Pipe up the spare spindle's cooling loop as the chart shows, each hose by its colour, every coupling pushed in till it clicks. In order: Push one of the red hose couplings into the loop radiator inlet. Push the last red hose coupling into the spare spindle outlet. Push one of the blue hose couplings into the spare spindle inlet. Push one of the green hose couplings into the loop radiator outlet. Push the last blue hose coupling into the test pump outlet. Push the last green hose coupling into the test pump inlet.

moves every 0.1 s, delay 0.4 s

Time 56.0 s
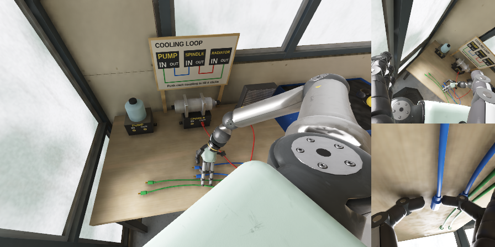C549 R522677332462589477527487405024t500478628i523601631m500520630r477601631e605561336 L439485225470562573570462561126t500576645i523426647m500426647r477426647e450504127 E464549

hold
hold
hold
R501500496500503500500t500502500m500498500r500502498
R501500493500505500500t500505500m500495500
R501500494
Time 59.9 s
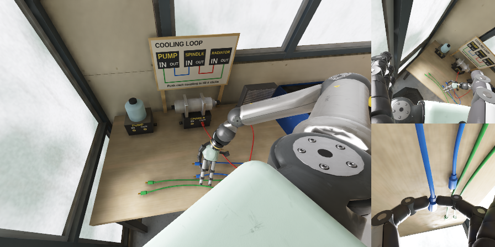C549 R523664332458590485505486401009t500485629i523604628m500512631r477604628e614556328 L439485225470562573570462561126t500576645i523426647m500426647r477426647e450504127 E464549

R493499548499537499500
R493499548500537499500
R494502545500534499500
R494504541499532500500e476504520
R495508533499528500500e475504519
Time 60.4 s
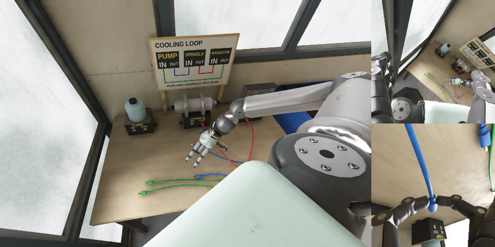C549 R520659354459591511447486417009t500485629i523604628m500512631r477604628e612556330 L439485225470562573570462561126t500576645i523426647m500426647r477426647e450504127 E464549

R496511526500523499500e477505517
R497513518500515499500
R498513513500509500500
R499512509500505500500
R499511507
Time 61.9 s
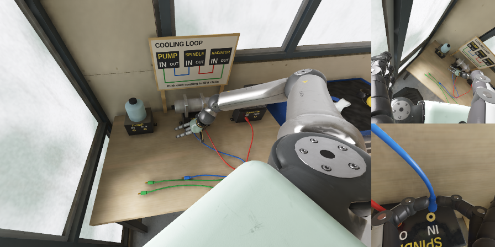C549 R517669384477592532405486474009t500485629i523604628m500512631r477604628e595561343 L439485225470562573570462561126t500576645i523426647m500426647r477426647e450504126 E464549

R500497503
R499498504
R499499505
R499499505
R500499505
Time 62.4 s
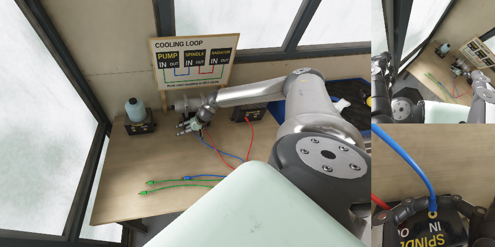C549 R517668386479593530404486477009t500485629i523604628m500512631r477604628e593561344 L439485225470562573570462561126t500576645i523426647m500426647r477426647e450504126 E464549

R500498504
R499498505
R499498507
R499498508
R498497508
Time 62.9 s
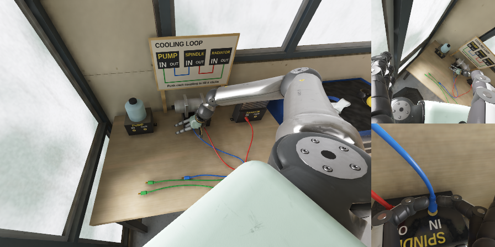C549 R517668388479593529404486477009t500485629i523604628m500512631r477604628e592561345 L439485225470562573570462561126t500576645i523426647m500426647r477426647e450504127 E464549

R498496509
R498496511
R497496512
R497497512
R498496511501501501500
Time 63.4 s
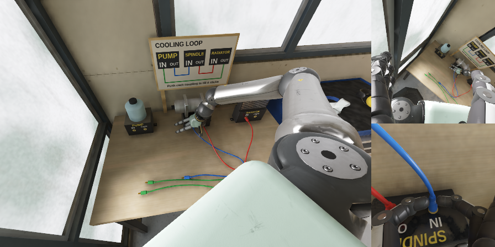C549 R516667391479594529404486477009t500485629i523604628m500512631r477604628e591561346 L439485225470562573570462561126t500576645i523426647m500426647r477426647e450504127 E464549

R498496511
hold
hold
hold
R499497505
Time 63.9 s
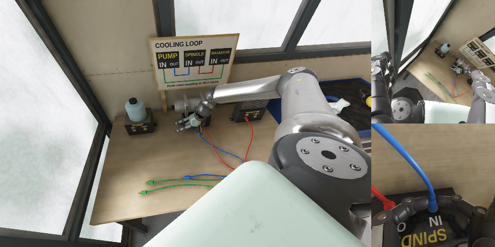C549 R516667392479594529404486477009t500485629i523604628m500512631r477604628e591562346 L439485225470562573570462561126t500576645i523426647m500426647r477426647e450504127 E464549

R499498501
R499498500
hold
hold
hold
Rt500508495i500501499m500487493
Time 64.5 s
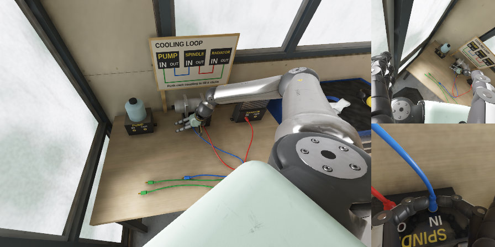C549 R516667391479593530404485478009t500485629i523604628m500512631r477604628e591561345 L439485225470562573570462561126t500576645i523426647m500426647r477426647e450504126 E464549

Rt500501500i500501500m500499500
R499498501t500499500m500501500
Rt500499500
Rt500499500i500499501m500501500
Rt500498500i500498502m500501500
Rt500494500m500505500
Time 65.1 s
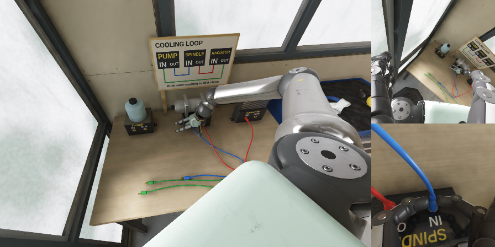C549 R516667391479593530404485478010t500485629i523603628m500512631r477604628e591561345 L439485225470562573570462561126t500576645i523426647m500426647r477426647e450504127 E464549

Rt500492499i500501500m500507499
Rt500494499i500501500m500505499r500499501
Rt500499500
hold
hold
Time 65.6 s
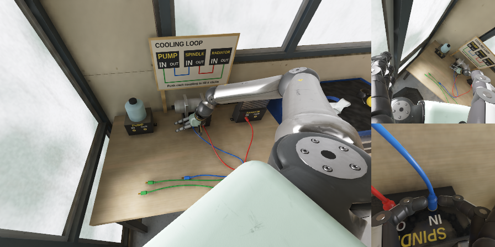C549 R516667391479593530404485478018t500481629i523602629m500516631r477604628e591561345 L439485225470562573570462561126t500576645i523426647m500426647r477426647e450504126 E464549

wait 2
R501494496
R501486492
R500480487500497500500
R498477482500493500500
R492478474500488499500
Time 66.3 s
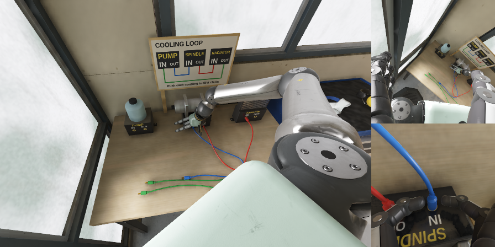C549 R516667391479593530404485478024t500478629i523603629m500520630r477603629e592561345 L439485225470562573570462561126t500576645i523426647m500426647r477426647e450504126 E464549

R483480464501481499500e504491498
R475487456501476499500
R468494450501473499500
R465499448501473499500
R464499448502473499500
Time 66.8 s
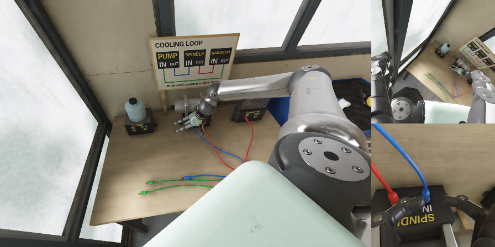C549 R514656382475593527408486464024t500478629i523603629m500520630r477603629e597557342 L439485225470562573570462561126t500576645i523426647m500426647r477426647e450504126 E464549

R464500447502472500500e473503512
R464500447501471500500
R464499449501472500500
R464499447501472500500
R465500448501473500500e456506512
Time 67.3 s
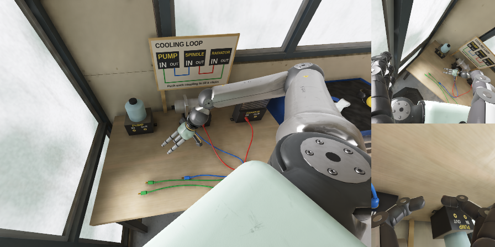C549 R496654354466593515437489423024t500478629i523603629m500520630r477603629e588559347 L439485225470562573570462561126t500576645i523426647m500426647r477426647e450504126 E464549

R466501450501473501500e453503510
R469506455501475501500e455506507
R475516464501478501500e462514502
R484523475501482501500
R492526487501487501500
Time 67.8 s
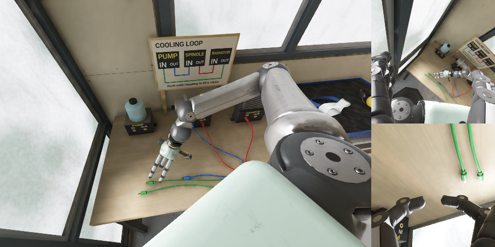C549 R476655326463593498485492402024t500478629i523603629m500520630r477603629e565561354 L439485225470562573570462561126t500576645i523426647m500426647r477426647e450504126 E464549

R498523495500492500500
R501518498500497500500
R501512500
R501506500
hold
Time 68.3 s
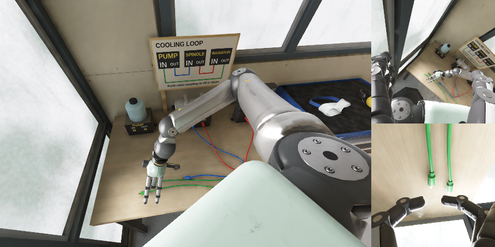C549 R466665311465593487519494402024t500478629i523603629m500520630r477603629e552569354 L439485225470562573570462561126t500576645i523426647m500426647r477426647e450504126 E464549

hold
hold
R501501499
R501503499
R501504499500501500500
R502503499
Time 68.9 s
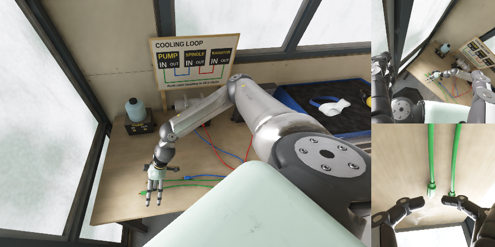C549 R466670311465593486521493402024t500478629i523603629m500520630r477603629e552571354 L439485225470562573570462561126t500576645i523426647m500426647r477426647e450504127 E464549

R502504499
R502504498
R501504498
R500504499
R500505500
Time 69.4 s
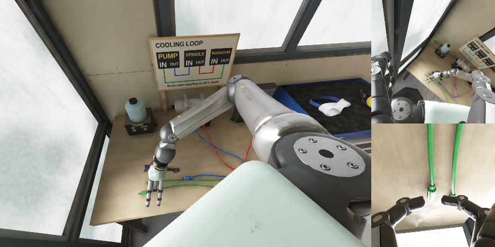C549 R467672311465593487520493402024t500478629i523603629m500520630r477603629e552573353 L439485225470562573570462561126t500576645i523426647m500426647r477426647e450504126 E464549

R501505500
R501504499
R501504499
R501503499
R501502499
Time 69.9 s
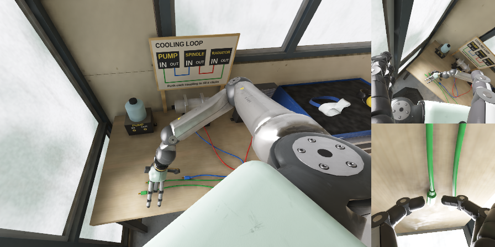C549 R467675311465593487520493402024t500478629i523603629m500520630r477603629e552574353 L439485225470562573570462561126t500576645i523426647m500426647r477426647e450504127 E464549

R500502499
R500502500
R501502500
R501502499
R501499499
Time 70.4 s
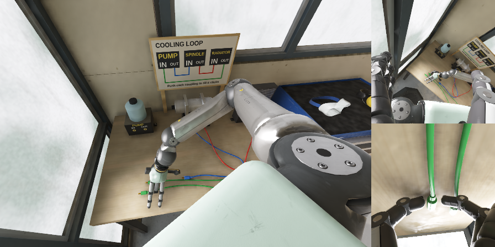C549 R467677311465593487520493402024t500478629i523603629m500520630r477603629e552576352 L439485225470562573570462561126t500576645i523426647m500426647r477426647e450504127 E464549

R501499499
hold
hold
hold
hold
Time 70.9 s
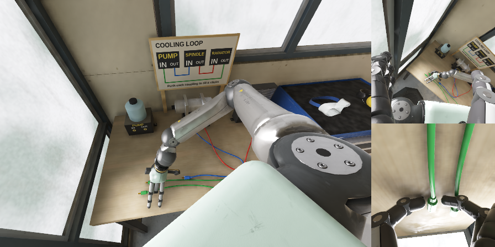C549 R467677311465593487520493402023t500479629i523603629m500520630r477603629e552576352 L439485225470562573570462561126t500576645i523426647m500426647r477426647e450504127 E464549

R500500499t500502500m500499500
R499500499t500505500m500496500
Rm500495500
R500500499t500504500m500495500
Rt500503500m500495500
Rm500495500
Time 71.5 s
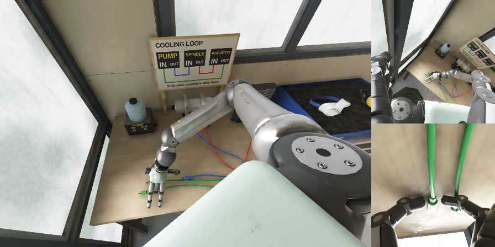C549 R466677311465593487520493402021t500480629i523603629m500519630r477603629e552576352 L439485225470562573570462561126t500576645i523426647m500426647r477426647e450504127 E464549

Rt500501499i500499501m500496498
Rt500507496i500495504m500487492r500497503
Rt500512493i500494505m500480487r500494505
Rt500508496i500494505m500486493r500493506
Rt500509495i500494505m500486493r500494505
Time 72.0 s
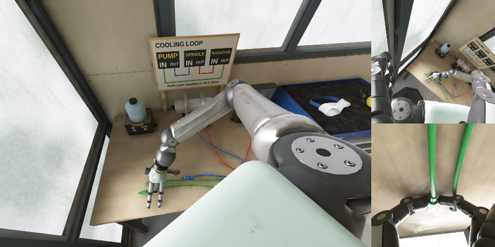C549 R466677311465593487520493402012t500484629i523603629m500514631r477603629e551576352 L439485225470562573570462561126t500576645i523426647m500426647r477426647e450504127 E464549

Rt500511494i500494505m500484491r500494505
Rt500512493i500494505m500482489r500493505
Rt500514492i500494505m500480488
R500501500501501501500t500515491m500479487
Ri500492506r500496502
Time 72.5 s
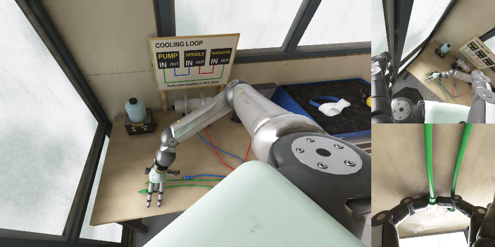C549 R466677311465593486520493402010t500484629i523599632m500511629r477595636e551576352 L439485225470562573570462561126t500576645i523426647m500426647r477426647e450504127 E464549

Ri500491507r500496502
Rr500496502
R500501500m500478486r500495503
hold
hold
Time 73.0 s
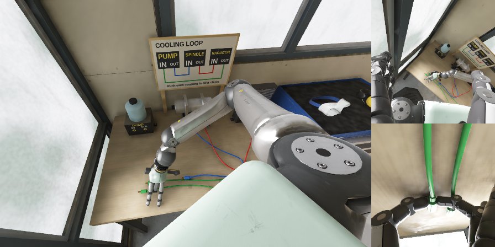C549 R466677311465592486519493402009t500485629i523598633m500511630r477587641e552576352 L439485225470562573570462561126t500576645i523426647m500426647r477426647e450504127 E464549

Ri500505495r500508494
Ri500508493r500512492
R500501500i500509491r500513491
Ri500509491r500513491
Ri500503497r500511492
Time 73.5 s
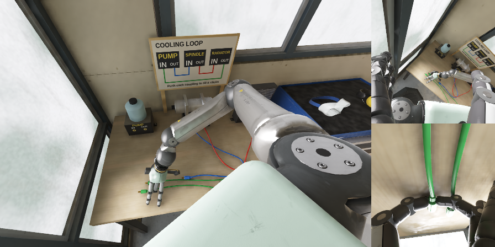C549 R466677311465592486519492402009t500485629i523598634m500511630r477584643e552576352 L439485225470562573570462561126t500576645i523426647m500426647r477426647e450504127 E464549

Ri500500501
hold
Ri500499501r500503497
hold
hold
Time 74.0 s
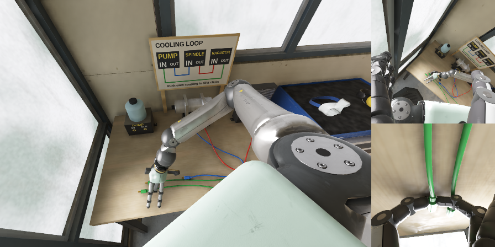C549 R466677311464592487519494402009t500485629i523603629m500511630r477602630e552576352 L439485225470562573570462561126t500576645i523426647m500426647r477426647e450504127 E464549

R500490500499500500500
R500480502
R501473505499502500500
R504470507499505500500
R506467511500512500500
R510467517500519499500
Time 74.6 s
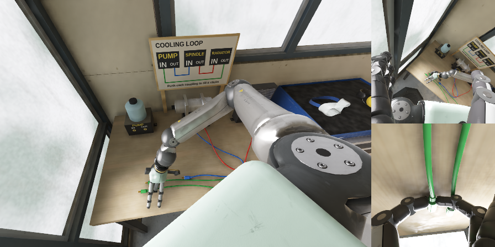C549 R466674311464592486519493402009t500485629i523602629m500511630r477603629e553574353 L439485225470562573570462561126t500576645i523426647m500426647r477426647e450504127 E464549

R516469527500525499500e522479502
R522471538500529499500e531478501
R527477545500531500500e534483496
R531484548500532500500e535486494
R536490544500532499500
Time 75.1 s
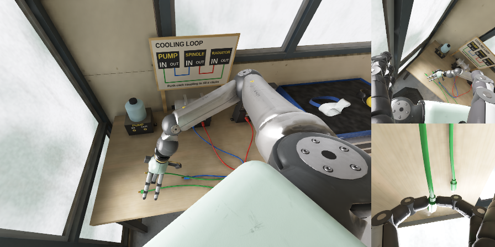C549 R469658318462592494496492400009t500485629i523602629m500511630r477603629e561564354 L439485225470562573570462561126t500576645i523426647m500426647r477426647e450504126 E464549

R541492541500533499500
R546494535500533499500
R550497529500532500500
R555500522500532500500
R557502515500532499500
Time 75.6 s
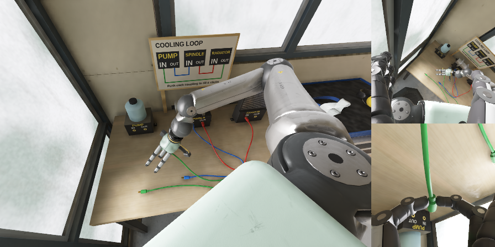C549 R486648343466593516441492420009t500485629i523602629m500511630r477603629e580557350 L439485225470562573570462561126t500576645i523426647m500426647r477426647e450504126 E464549

R556503512500531499500
R552503511500530500500
R544502509500525500500
R536501507499519499500
R536502508499511499500
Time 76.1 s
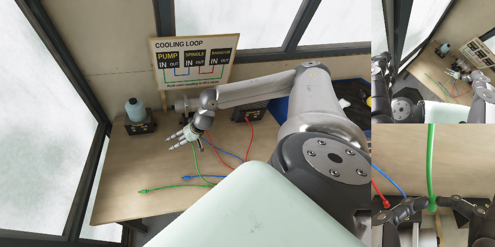C549 R515648357482593532405492469009t500485629i523602629m500511630r477603629e599556341 L439485225470562573570462561126t500576645i523426647m500426647r477426647e450504126 E464549

R540502509500505500500
R550502510500500500500
R556502511500497500500e539491450
R559503512500497500500e534494449
R559503513500497500500e528495453
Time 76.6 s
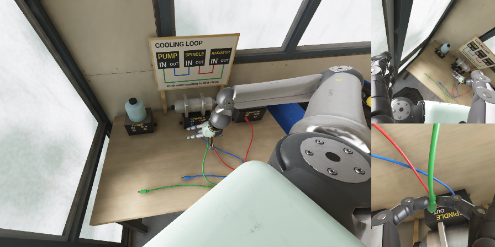C549 R539649362494594535400492505009t500485629i523602629m500511630r477603629e614554329 L439485225470562573570462561126t500576645i523426647m500426647r477426647e450504126 E464549

R559503513500497500500e521494458
R558503513500497500500e516494465
R559502513500497499500e512497471
R558502513500497500500
R558503513500496500500
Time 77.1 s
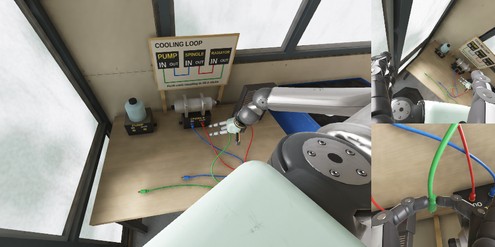C549 R569651370493594534400492501009t500485629i523602629m500511630r477603628e630550304 L439485225470562573570462561126t500576645i523426647m500426647r477426647e449504127 E464549

R558503514500495499500
R555507518500491499500
R550512524500487500500e495504517
R535519530500486500500
R518523534500488499500
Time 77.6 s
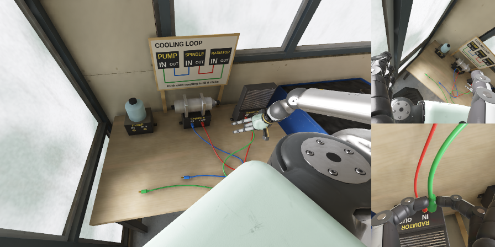C549 R601653377490594533401492494009t500485629i523602629m500511630r477603628e634548293 L439485225470562573570462561126t500576645i523426647m500426647r477426647e449504127 E464549

R504523530500491499500
R497520525501494499500
R495514518
R495509512
R497504505
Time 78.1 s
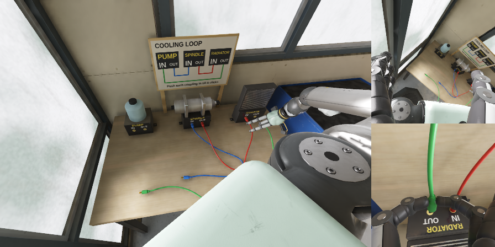C549 R620664392483594529404491472009t500485629i523602629m500511630r477603628e626552310 L439485225470562573570462561126t500576645i523426647m500426647r477426647e449504126 E464549

hold
hold
hold
hold
hold
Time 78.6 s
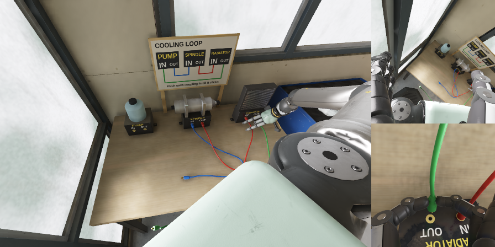C549 R619670399482594529405492469009t500485629i523602629m500511630r477603628e622554318 L439485225470562573570462561126t500576645i523426647m500426647r477426647e449504126 E464549

R499499500
hold
R499499500
hold
hold
